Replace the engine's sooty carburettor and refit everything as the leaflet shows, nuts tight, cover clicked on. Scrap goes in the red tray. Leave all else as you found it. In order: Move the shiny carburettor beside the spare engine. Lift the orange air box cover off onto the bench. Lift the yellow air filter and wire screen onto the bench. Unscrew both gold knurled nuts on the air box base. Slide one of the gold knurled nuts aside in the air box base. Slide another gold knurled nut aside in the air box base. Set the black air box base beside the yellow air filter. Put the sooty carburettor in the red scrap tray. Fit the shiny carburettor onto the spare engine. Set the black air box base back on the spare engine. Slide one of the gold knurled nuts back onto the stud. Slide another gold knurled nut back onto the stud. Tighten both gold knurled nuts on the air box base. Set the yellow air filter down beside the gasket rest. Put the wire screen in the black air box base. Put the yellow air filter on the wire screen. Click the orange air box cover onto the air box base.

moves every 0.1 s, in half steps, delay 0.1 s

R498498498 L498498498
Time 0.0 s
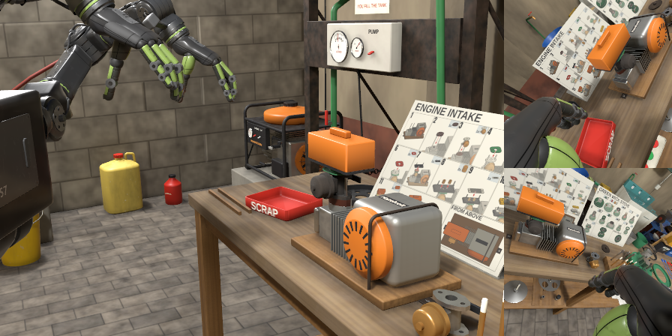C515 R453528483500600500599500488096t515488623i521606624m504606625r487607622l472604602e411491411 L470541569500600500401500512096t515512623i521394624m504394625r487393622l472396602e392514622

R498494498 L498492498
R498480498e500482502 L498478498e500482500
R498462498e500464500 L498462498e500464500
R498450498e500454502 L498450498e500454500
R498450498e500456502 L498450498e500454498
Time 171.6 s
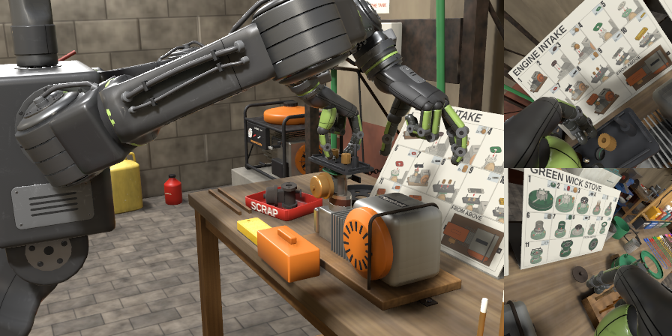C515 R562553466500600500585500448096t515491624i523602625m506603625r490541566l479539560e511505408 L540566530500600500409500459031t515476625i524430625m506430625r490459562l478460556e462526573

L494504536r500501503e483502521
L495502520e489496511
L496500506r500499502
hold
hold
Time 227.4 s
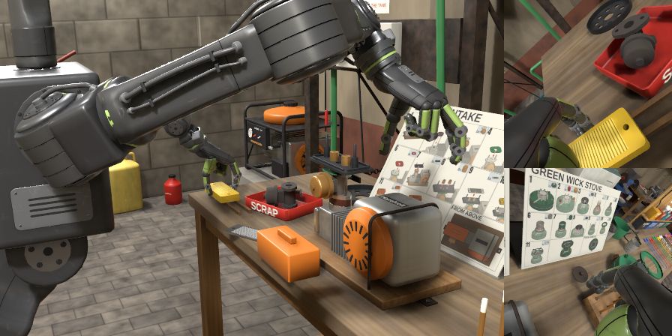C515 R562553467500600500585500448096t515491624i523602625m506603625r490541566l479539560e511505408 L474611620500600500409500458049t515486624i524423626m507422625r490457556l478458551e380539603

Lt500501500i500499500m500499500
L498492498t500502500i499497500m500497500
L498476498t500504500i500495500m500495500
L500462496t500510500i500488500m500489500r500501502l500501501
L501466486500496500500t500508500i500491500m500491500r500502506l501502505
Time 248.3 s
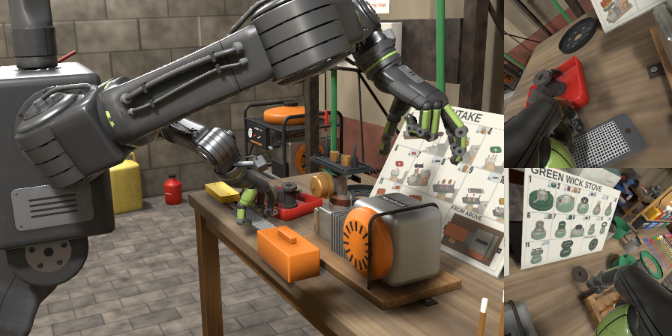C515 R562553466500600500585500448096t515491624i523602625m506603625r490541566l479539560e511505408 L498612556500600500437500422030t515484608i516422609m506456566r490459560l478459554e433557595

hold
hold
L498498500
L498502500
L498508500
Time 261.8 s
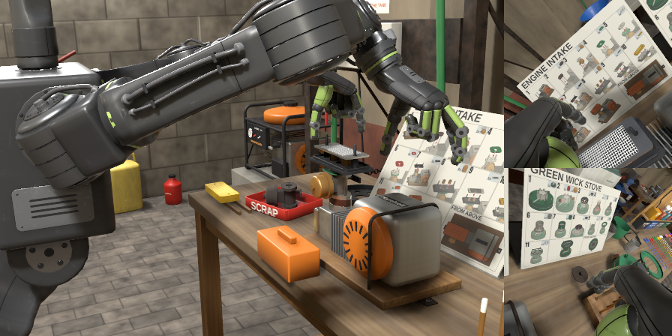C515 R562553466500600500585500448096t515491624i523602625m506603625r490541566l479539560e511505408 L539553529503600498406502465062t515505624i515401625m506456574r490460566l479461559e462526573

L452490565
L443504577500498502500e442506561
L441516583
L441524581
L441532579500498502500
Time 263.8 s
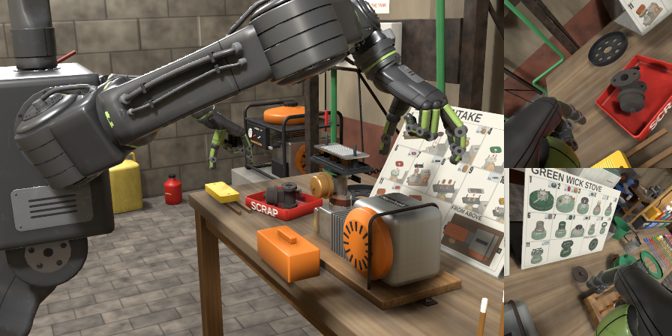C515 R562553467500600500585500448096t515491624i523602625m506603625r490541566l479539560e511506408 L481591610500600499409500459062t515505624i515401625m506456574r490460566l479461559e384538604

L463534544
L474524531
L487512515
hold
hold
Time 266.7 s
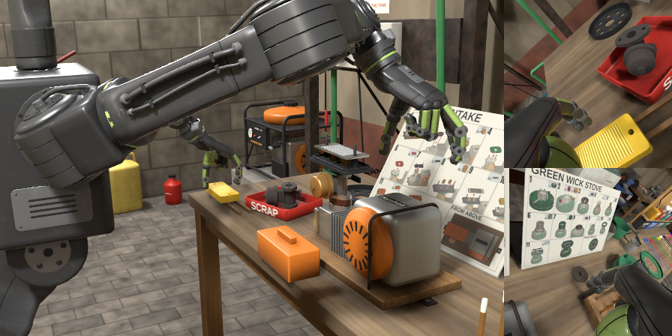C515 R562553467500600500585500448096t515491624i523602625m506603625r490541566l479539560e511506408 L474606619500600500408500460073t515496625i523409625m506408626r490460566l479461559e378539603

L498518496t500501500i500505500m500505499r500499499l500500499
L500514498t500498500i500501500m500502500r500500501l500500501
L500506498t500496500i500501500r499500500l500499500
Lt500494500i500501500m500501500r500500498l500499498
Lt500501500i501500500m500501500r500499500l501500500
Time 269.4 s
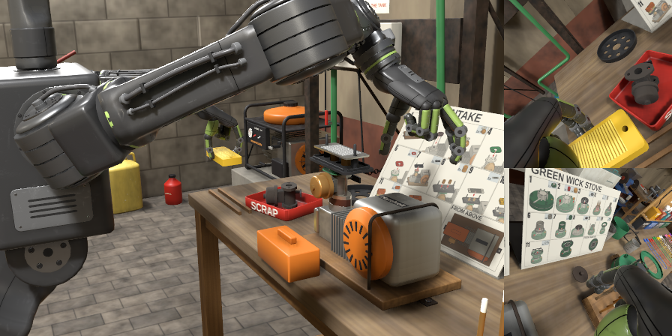C515 R562553467500600500585500448096t515491624i523602625m506603625r490541566l479539560e511506408 L478582614500600500408500460049t515487625i523423626m506423625r490459557l479460552e379537603

L544426436r499499499l500499499
L546432431502502500500
L550442425
L553448423
L555456419
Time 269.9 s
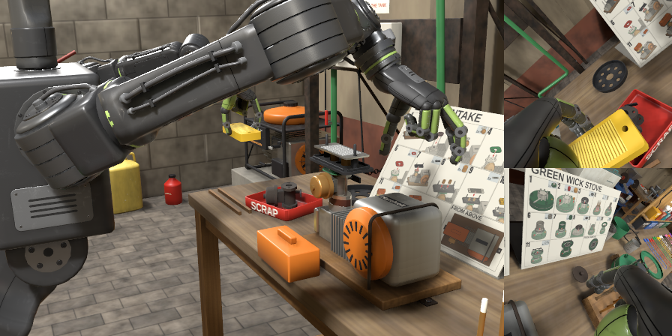C515 R562553467500600500585500448096t515491624i523602625m506603625r490541566l479539560e511505408 L491564596500600500408500461049t515487625i523423626m506423625r490458556l478459551e395535605

L557460417
L557466415
L557470415e591480479
L557474413e590480473
L557478413500502498500e590480465
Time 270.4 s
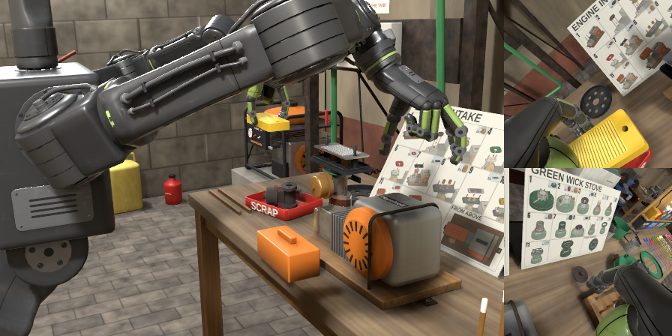C515 R562553467500600500585500448096t515491624i523602625m506603625r490541566l479539560e511505408 L507555574500600500408500461049t515487625i523423626m506423625r490458556l478459551e420531602

L557482413
L559484413
L559490413
L559490413
L557492415e572480436
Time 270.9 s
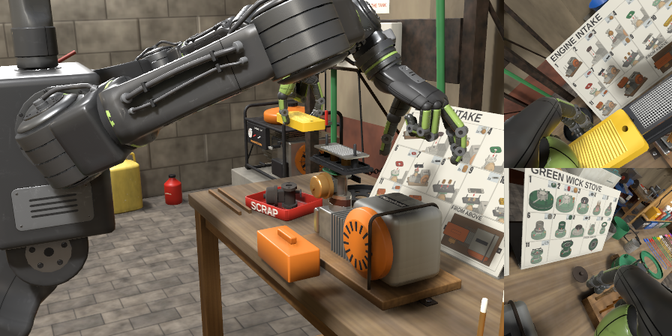C515 R562553466500600500585500448096t515491624i523602625m506603625r490541566l479539560e511505408 L525552550500600500408500462049t515487625i523423626m506423625r490458556l478459551e444527590

L555494417
L549498423500502498500
L542500434t500481497r500499500
L529508456
L515512477
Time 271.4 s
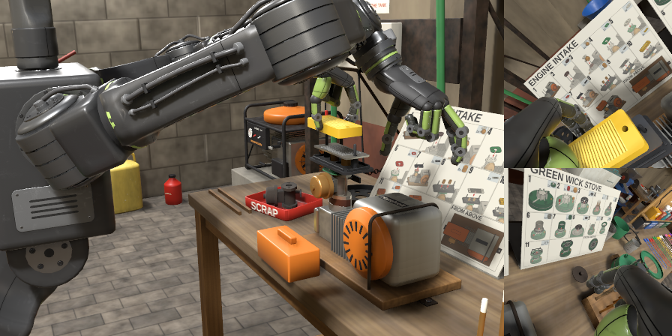C515 R562553466500600500585500448096t515491624i523602625m506603625r490541566l479539560e510505408 L539551529500600500407500463049t515487624i523423626m506423625r490458556l478459551e462523573

L504508492
hold
hold
hold
hold
hold
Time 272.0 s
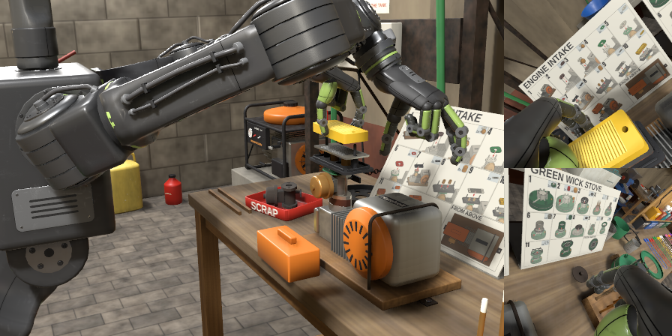C515 R562553466500600500585500448096t515491624i523602625m506603625r490541566l479539560e510505408 L541553528500600500407500463049t514487624i523423626m506423625r490457556l478459551e464524570

L496498502
L496498504
hold
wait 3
L498500502500498500500
L500502502
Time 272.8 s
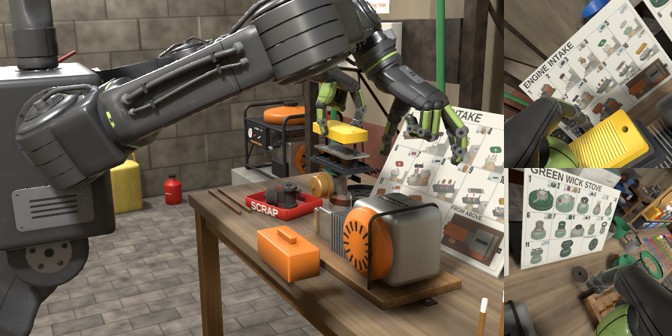C515 R562553466500600500585500448096t515491624i523603625m506603625r490541566l479539560e510505408 L540553528500600500407500463049t514487624i523423626m506423625r490457556l478459551e464524570

L500504500500498500500
L498504500
L498504502
L498502502
L498502500
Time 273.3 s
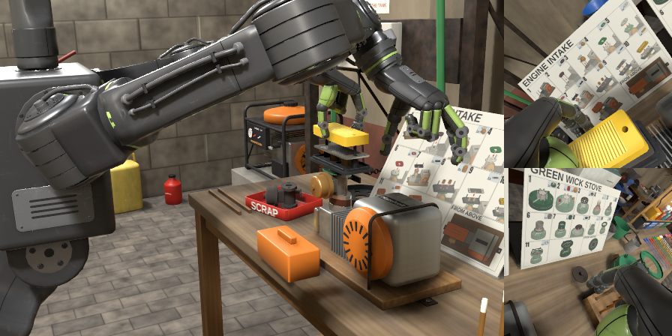C515 R562553466500600500585500448096t515491624i523602625m506603625r490541566l479539560e510505408 L541555528500600500408500461049t514487624i523423626m506423625r490457556l478459551e464525570

hold
hold
hold
L496504502
L496512502
L496516502
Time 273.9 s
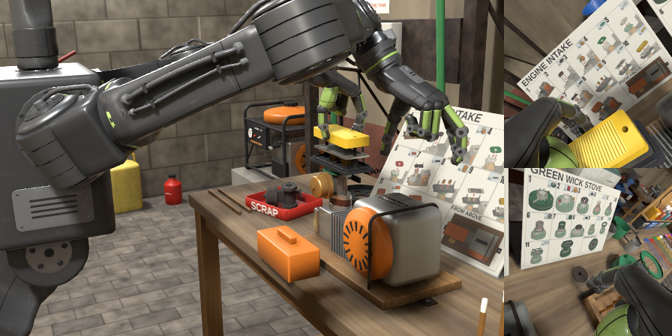C515 R562553466500600500585500448096t515491624i523602625m506603625r490541566l479539560e510505408 L541556528500600500408500461049t514487624i523423626m506423625r490457556l478459551e464526570

L496516500
L496514500
L498510502
L498504502t502482497
hold
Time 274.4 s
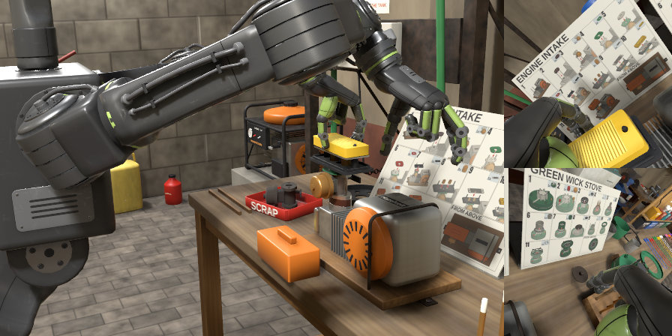C515 R562553466500600500585500448096t515491624i523602625m506603625r490541566l479539560e510505408 L541561528500600500408500461049t514487624i523423626m506423625r490457556l478459551e464528571

hold
Lt501491499i500505499m500505499
L498496500t499500500i500501500m500500501
Lt500502500i500498500m500498500
L496492500t500504500i500495500m500496500
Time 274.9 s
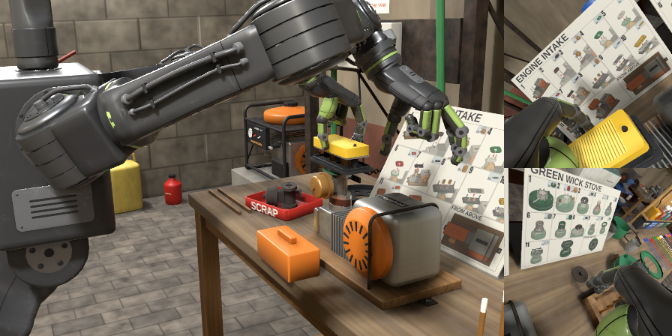C515 R562553466500600500585500448096t515491624i523602625m506603625r490541566l479539560e510505408 L541561528500600500408500461051t515488624i523422626m506422626r490457556l478459551e464528571

L496476502t500506500i500491500m500491499r500501502l500501501
L496462500r500501504l501502505
L488460493t500502500i500496500m500496500l500501504e500474494
L477468487r500501506l500501503
L455472475500498500500r500501505l500501504
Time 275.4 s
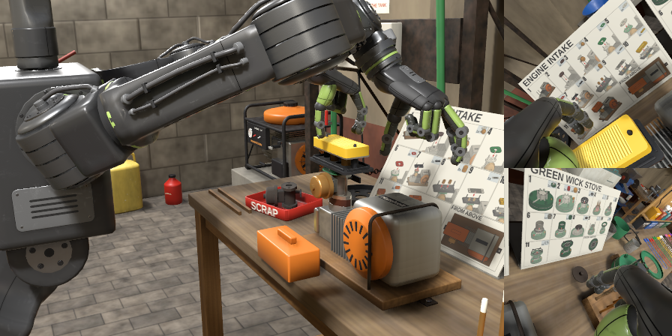C515 R562553466500600500585500448096t515491624i523602625m506603625r490541566l479539560e510505408 L540553527500600500408500461065t515494624i523414626m506413625r490458560l478460555e464525570

L436478462r500501505l501501504
L425494452t500499500r500500502
L421516449500498500500r500500501
L429544454r500500501l500500501e504514498
L440566462
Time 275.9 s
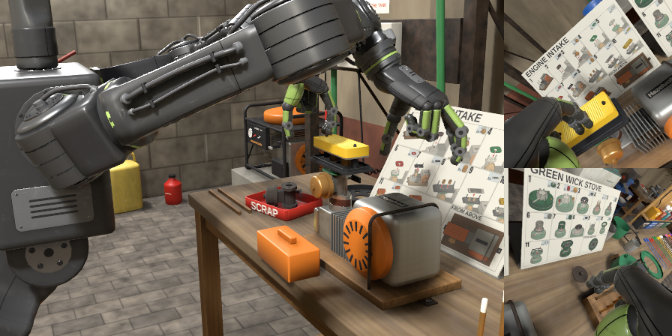C515 R562553466500600500585500448096t515491624i523602625m506603625r490541566l479539560e510505408 L522553515501600500408501460064t515493624i523414626m506414625r490459565l479461559e463523571

L453584473
L467594480
L479594487
L484588493e500546500
L490568497
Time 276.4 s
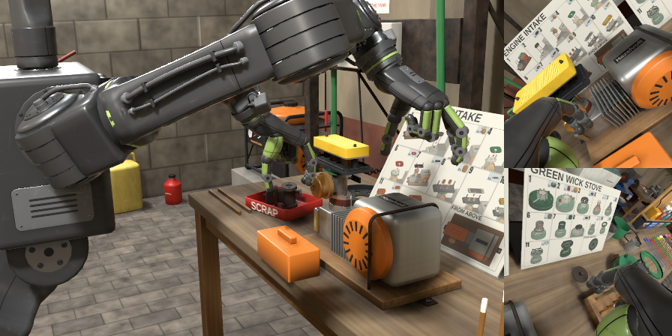C515 R563553466500600500585500448096t515491624i523602625m506603625r490541566l479539560e511505408 L513578509500600501409500459064t515493624i523414626m506414625r490460566l478461559e464534571

L494546500
L496524500
hold
hold
hold
L498506502t500488500i500511500m500512500
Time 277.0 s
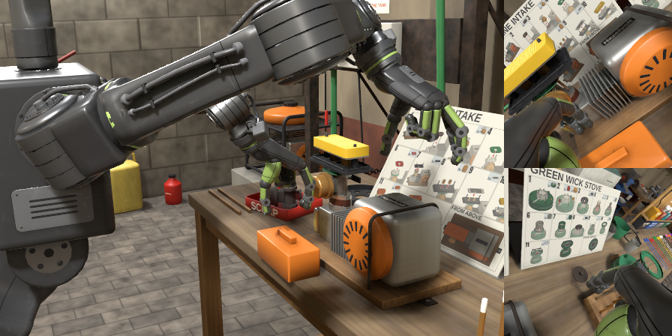C515 R562553466500600500585500448096t515491624i523602625m506603625r490541566l479539560e510505408 L512587509500600501409500459064t515493624i523414626m506414625r490460566l478461559e464540571

L498516502
L496524504498500500500t500489500i500511500m500512500
L496526504t500491500i500506500
L496526504500502500500t500498500i500506500m500505500
L496526502t500497500
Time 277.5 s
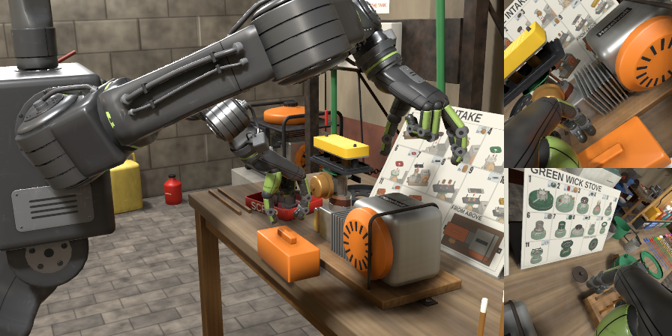C515 R562553466500600500585500448096t515491624i523602625m506603625r490541566l479539560e510505408 L512593509500600500409500460036t515478625i523427626m506428626r490460566l478461559e463543571

L496522502m500502499
L496518502t501492499i500504499m500504499r500500498l501499499
L498514502t500497499i500502499m500502499r500500499l501500500
L498510502t500499500i501500500m500499500r500501500
L498510500t500503501i500498501r500500501l500500501e500500500
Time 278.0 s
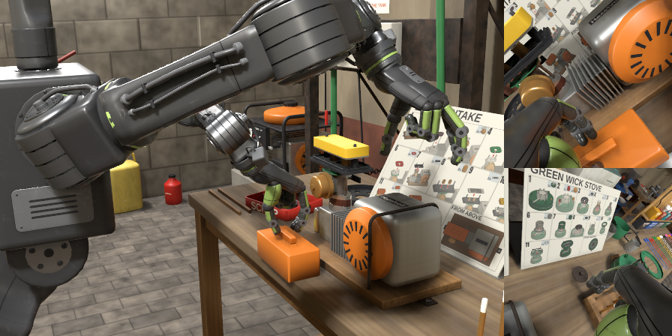C515 R562553466500600500585500448096t515491624i523602625m506603625r490541566l479539560e510505408 L512598510500600500408500460026t515473624i523432625m506433625r490460565l479461559e463547572

L496508500
L496504500t500501500
hold
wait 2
Lt500495500i500507499m500504500
hold
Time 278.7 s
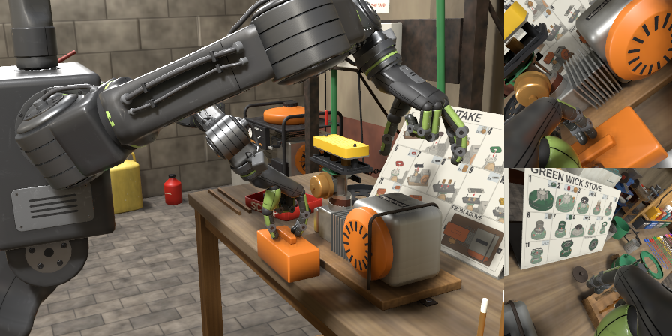C515 R562553466500600500585500448096t515491624i523602625m506603625r490541566l479539560e511505408 L512600510500600500408500460031t515476624i523430626m506430625r490460566l479461560e463547571

Lm500504500
Lt500496500i500504500m500504500
Lt500496500i500504500m500504500
Lt500496500i500504500m500504500
Lt500496500i500505500m500504500
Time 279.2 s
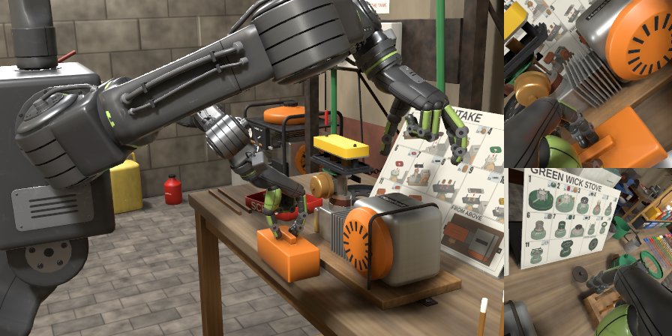C515 R562553466500600500585500448096t515491624i523602625m506603625r490541566l479539560e511505408 L512600510500600500408500460017t515469624i524439625m506437625r490460566l479461560e463547571

Lt500496500m500504500
Lt500501500i500499500m500504500
Lm500504500
Lt500494498i499504499m500501499
Lt501487496i499507498m500502498r500500498l500500498
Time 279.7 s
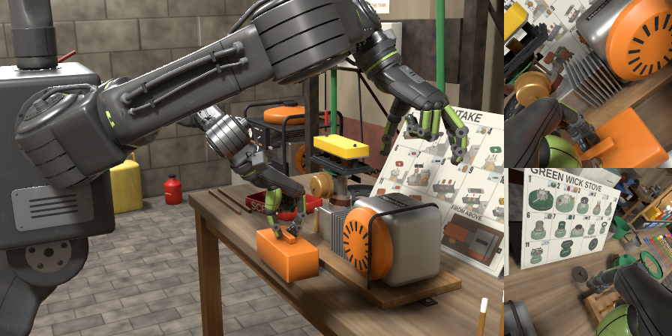C515 R562553466500600500585500448096t515491624i523602625m506603625r490541566l479539560e511505408 L512600510500600500408500460013t515469625i524440625m506442625r490460566l479461560e463547571

Lt501482495i499509498m500504498r500500497l501500497
Lt501484495m500505497
L498496500m500506497r500500497l501499497
L498488500i498509497r500500497
L498478502t502486496l500500498
